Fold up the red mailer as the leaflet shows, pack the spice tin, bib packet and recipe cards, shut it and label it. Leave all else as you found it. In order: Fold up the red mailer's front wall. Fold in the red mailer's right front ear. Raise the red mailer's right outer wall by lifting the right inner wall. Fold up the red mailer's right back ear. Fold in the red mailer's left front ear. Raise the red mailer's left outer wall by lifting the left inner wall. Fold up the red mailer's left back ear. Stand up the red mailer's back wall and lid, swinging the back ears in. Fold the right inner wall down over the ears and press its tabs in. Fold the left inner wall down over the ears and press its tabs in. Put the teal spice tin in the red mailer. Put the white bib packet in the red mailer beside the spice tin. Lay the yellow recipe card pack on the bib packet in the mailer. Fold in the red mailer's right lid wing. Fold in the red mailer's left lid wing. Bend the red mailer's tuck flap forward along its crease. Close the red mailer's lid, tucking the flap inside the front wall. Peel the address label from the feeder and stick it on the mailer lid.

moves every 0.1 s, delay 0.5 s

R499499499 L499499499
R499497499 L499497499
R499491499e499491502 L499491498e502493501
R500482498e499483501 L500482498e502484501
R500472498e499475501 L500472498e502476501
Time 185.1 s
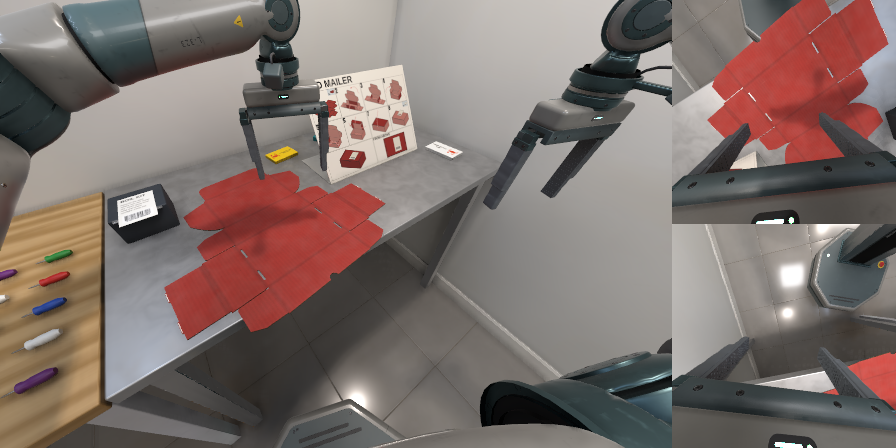C544 R592572339500600500403500475128e650507277 L478572365500600500403500475128e411518314

R500468498e499472501 L499468498e503473501
R499468499e498471501 L499468499e503473501
R499471499e499473502 L499472499e502475501
R499473499e499474502 L499474499e502475501
R499475498e500475502 L499475499e501476501
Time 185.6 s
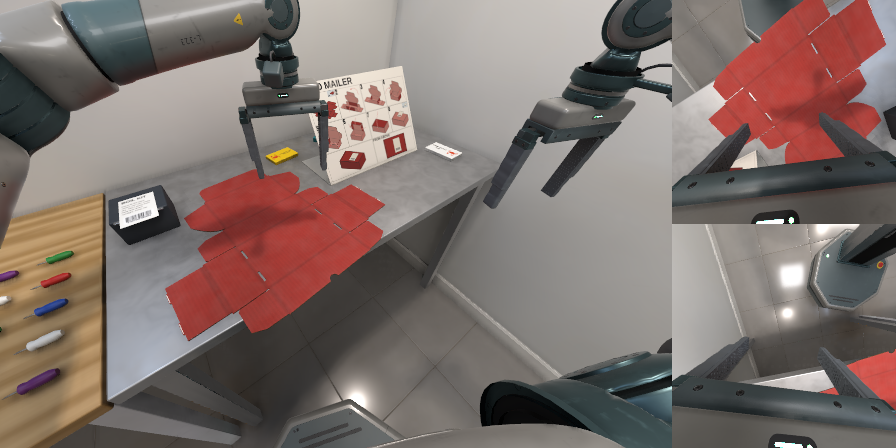C544 R592571339500600500403500475128e650505277 L478571365500600500403500475128e411516314

R499474498e499474502 L499474499e502475501
R499475498e500475502 L500475498e501477501
R500481499e500478503 L500481498e500480502
hold
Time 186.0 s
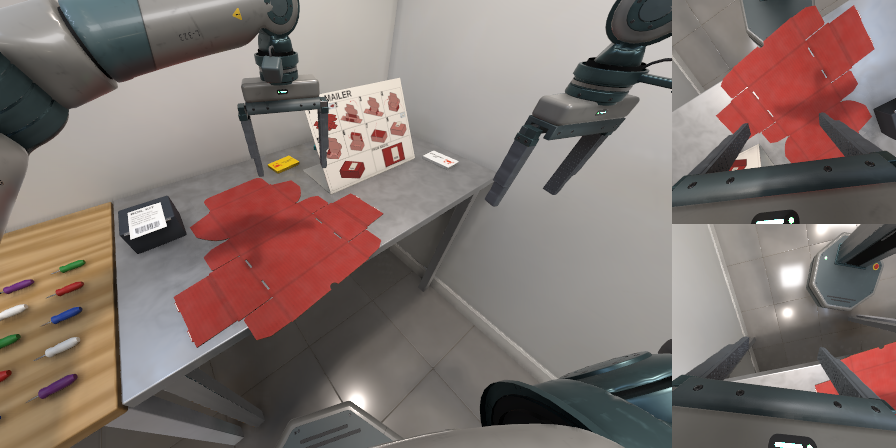C544 R592570339500600500403500475128e650505277 L478570365500600500403500475128e411516314

R500496499
hold
hold
R499498498
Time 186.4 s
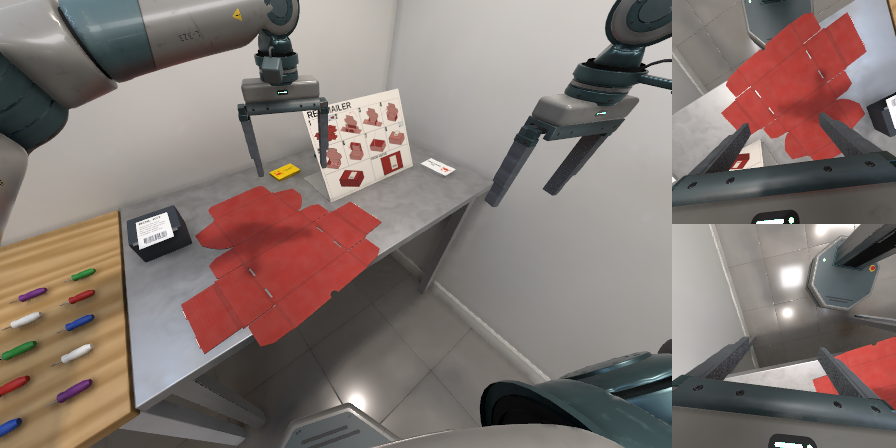C544 R592570339500600500403500475128e650505277 L478570365500600500403500475128e411516314

hold
B498499502
B491497514
B479493532
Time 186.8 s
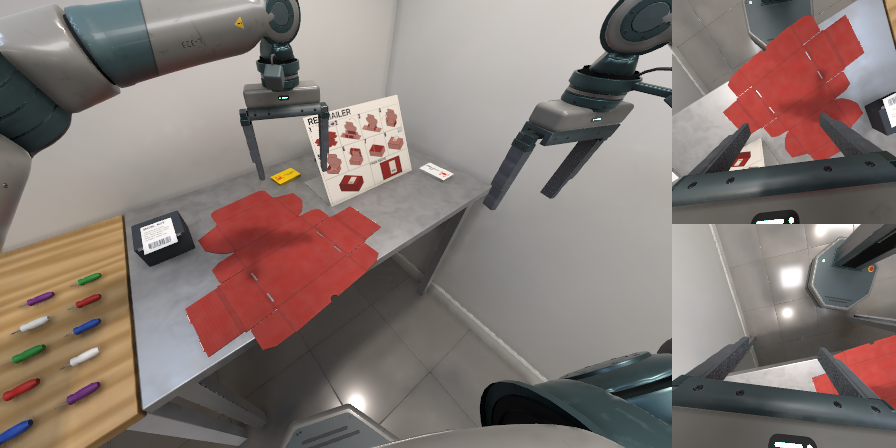C544 R592572339500600500403500475128e650507277 L478572365500600500403500475128e411518314

B469489548
B464487554
B467488550
B476491537
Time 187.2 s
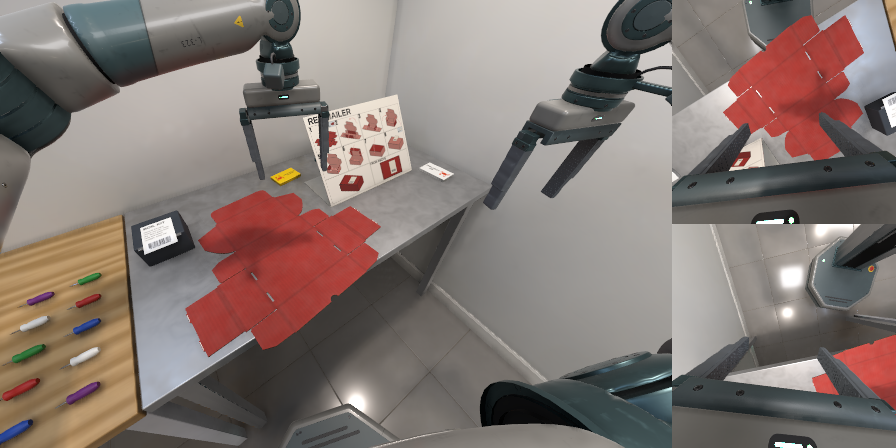C544 R592572339500600500403500475128e650507277 L479572364500600500403500475128e411518312

B489496518
hold
hold
hold
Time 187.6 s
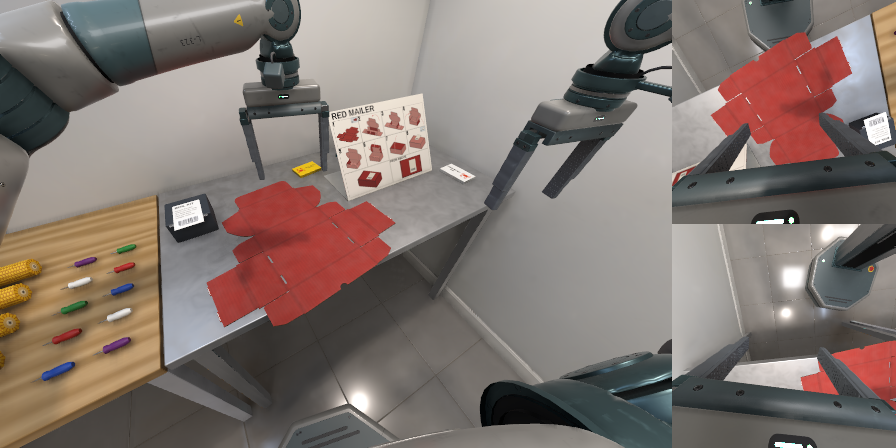C544 R592572339500600500403500475128e651507278 L479571364500600500403500475128e410518311

L499496495
hold
hold
hold
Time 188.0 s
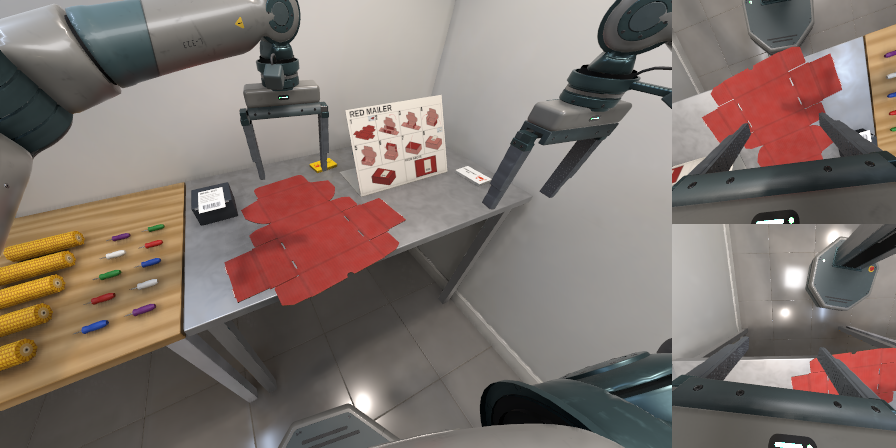C544 R592572340500600499403500475128e650507278 L478572365500600500403500475128e411518315

hold
hold
hold
hold
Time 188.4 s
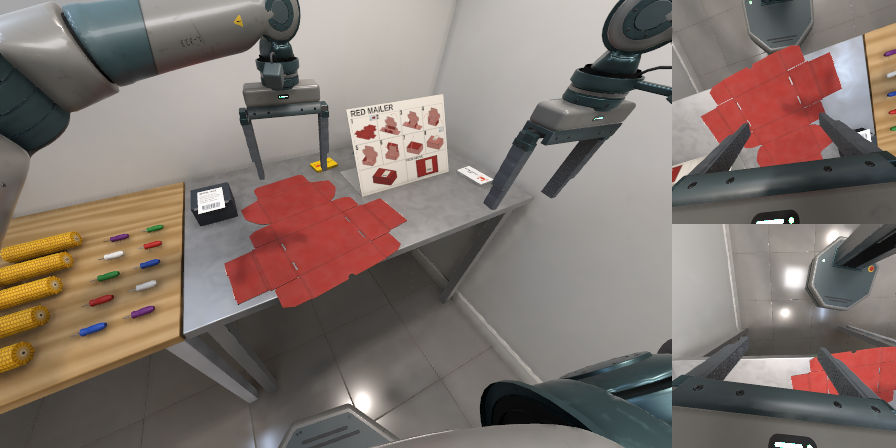C544 R592572339500600500403500475128e650507277 L478572365500600500403500475128e411518314

L493520492500495500500
L487541486500489500500
L482558480500485500500
L481561479500484500500
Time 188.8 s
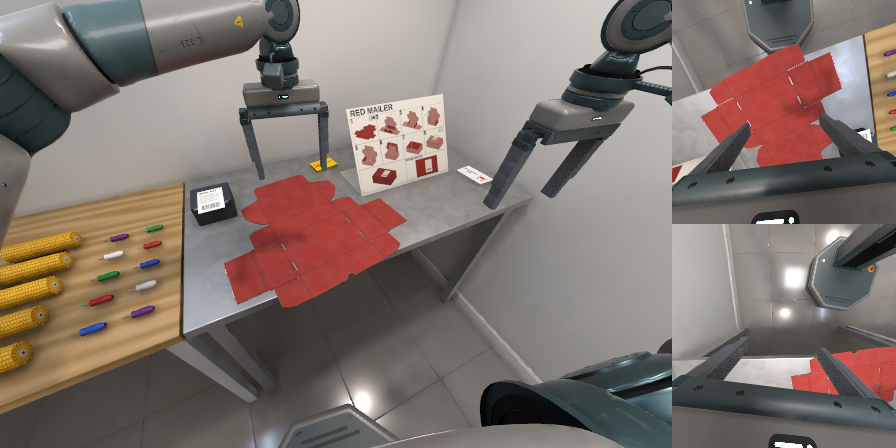C544 R592572339500600500403500475128e650507277 L478572365500600500403500475128e411518314

L481561478500484499500
L483558479500484499500e475528496
L488540485500489500500
L494520491
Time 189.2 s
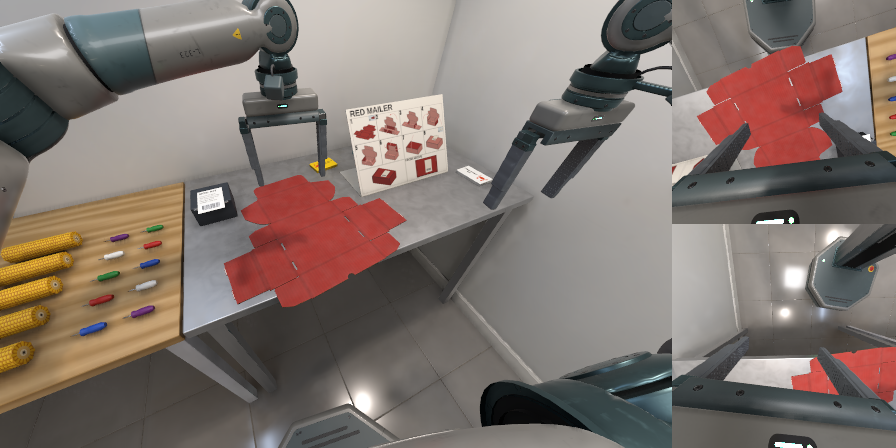C544 R592572339500600500403500475128e650507277 L476580362500600500405500467128e404523314

hold
hold
hold
hold
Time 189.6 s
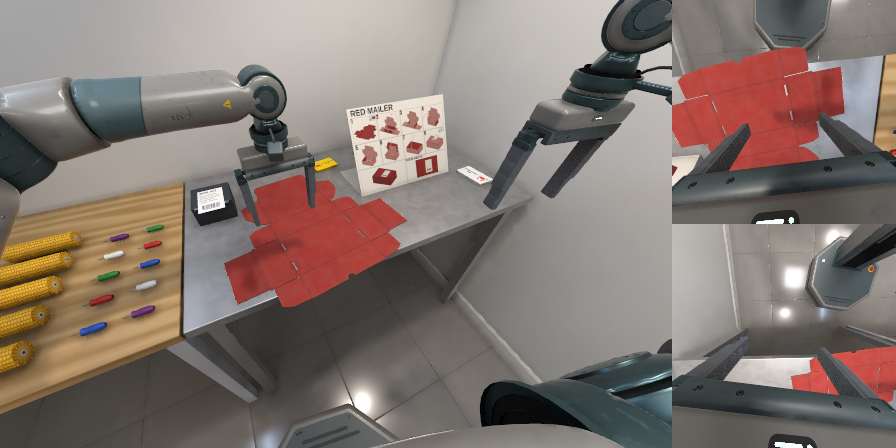C544 R592572339500600500403500475128e651507277 L470602355500600500413500450128e396533312

hold
R499498498 L499498499
R498498497 L499498498
hold
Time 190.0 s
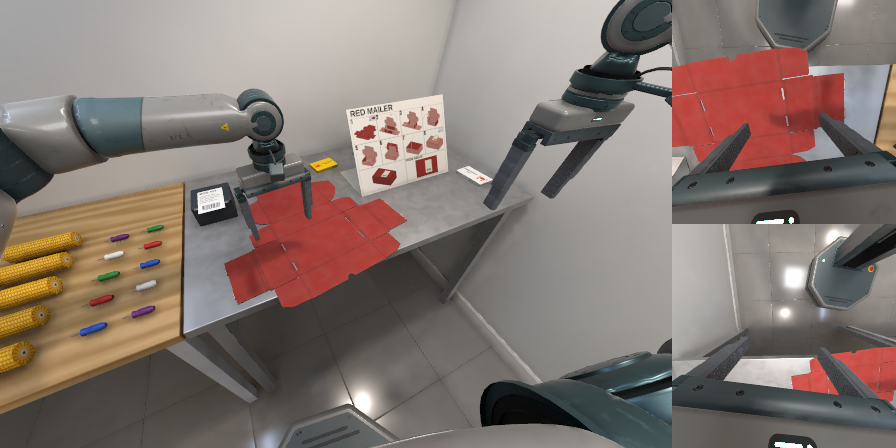C544 R592572339500600500403500475128e651507277 L469605354500600500415500448128e395533312

L499498498
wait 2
L499499499
hold
R498499498500501501500
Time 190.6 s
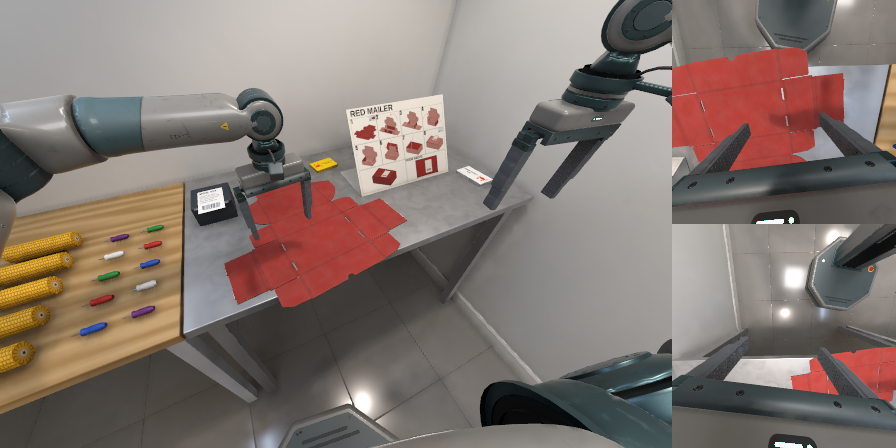C544 R592572339500600500403500475128e650507277 L469604354500600500415500448128e395533312

R496499497500502502500
R493500497499504504500
R489501496499506506500e502504499
R485502495498509509500e503505498
R482502494498511511500e504507497
R478502493497513513500e506510497
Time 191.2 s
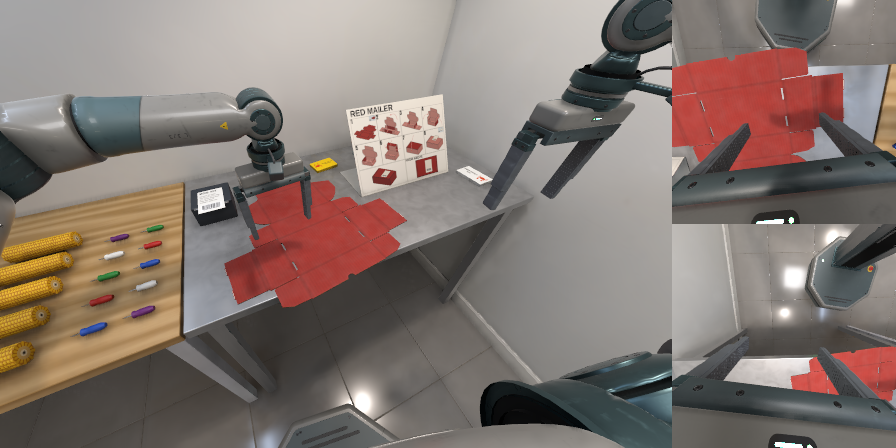C544 R591572339499600500403499476128e651507277 L469604354500600500415500448128e395533312

R474501493495516515500e507513498
R470499492494518518500e507515497
R467497493492520520500e508517497
R464494493490522522500e509518496
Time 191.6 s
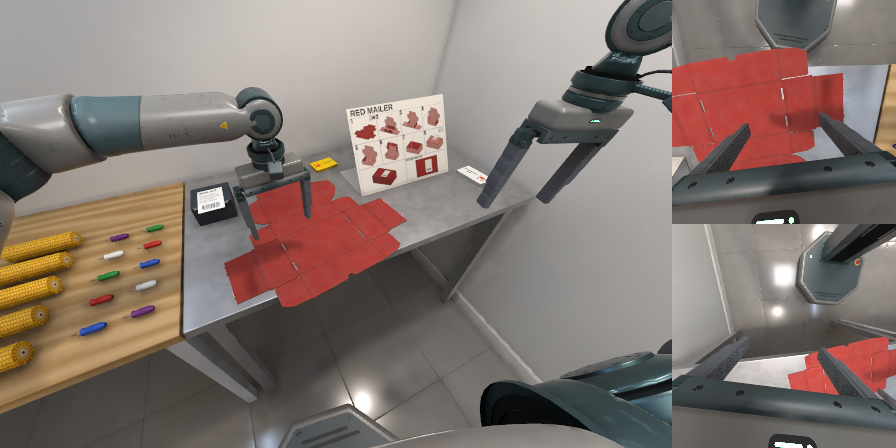C544 R587573338489599498402489485128e652509276 L469604354500600500415500448128e395533312

R461490494488524523500e509521498
R459485496485525525500e509523498
R458481497482526526500e509525499
R457476500479527528500
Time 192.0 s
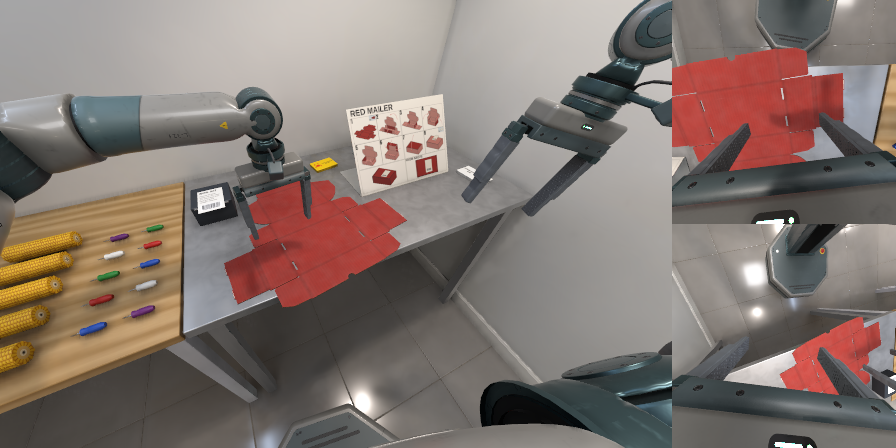C544 R578573336469595496405470506128e654514274 L469604354500600500415500448128e395533312

R457470502475528529500
R459465505471528530500
R462460509467527531500e507533505
R466457513464526532500e506536507
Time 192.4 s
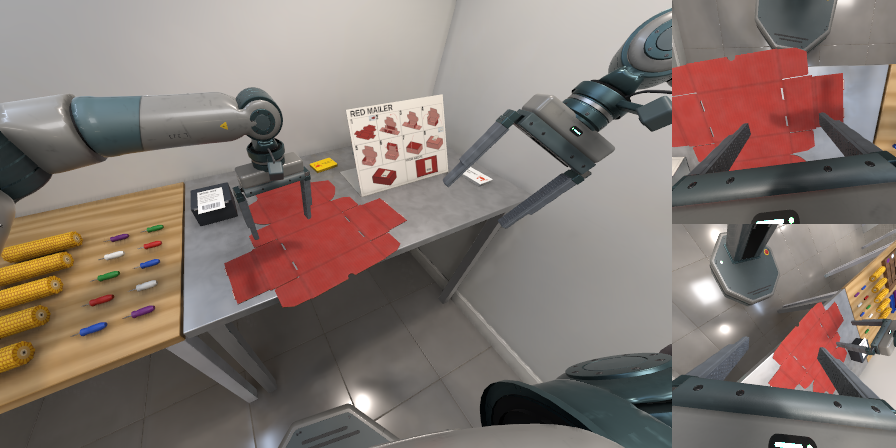C544 R564569335442581494424448540128e658521273 L469604354500600500415500448128e395533312

R470454517460525532500e505537509
R475452521456523533500e503536511
R479453526452521533500e501535514
R483455530448518533500e499534517
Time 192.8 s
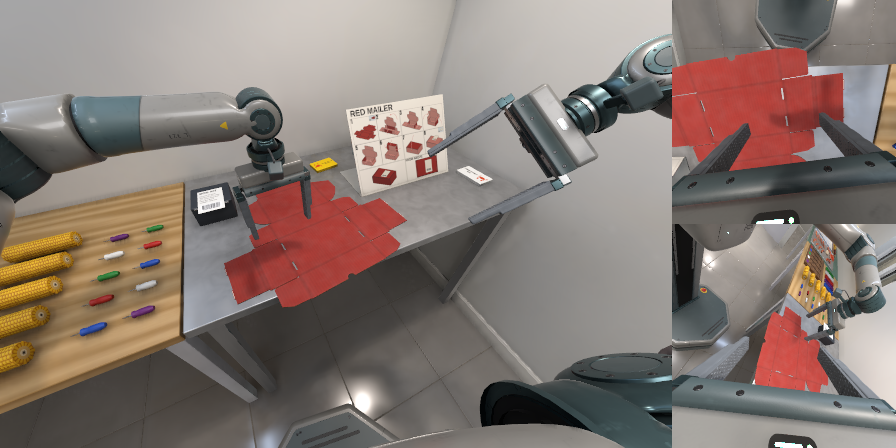C544 R550558336416554496463448577128e660530273 L469604354500600500415500448128e395533312

R487459535445515533500e498534521
R490465539442512533500
R492472542440509533500
R492480544438506532500e491528526 Le502501501
